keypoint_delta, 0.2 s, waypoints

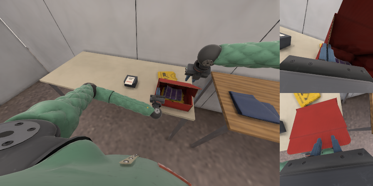R 318 394 453, 10 94 33, 96 0 -28, 32. L 152 566 530, 20 -15 97, 97 -11 -22, 3. Base. Head 17 49. Camera 717, 0 76 65, 100 0 0

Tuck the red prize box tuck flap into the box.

R478514503500499500500499500 L499500500505500500497501502 B500500500 E499500
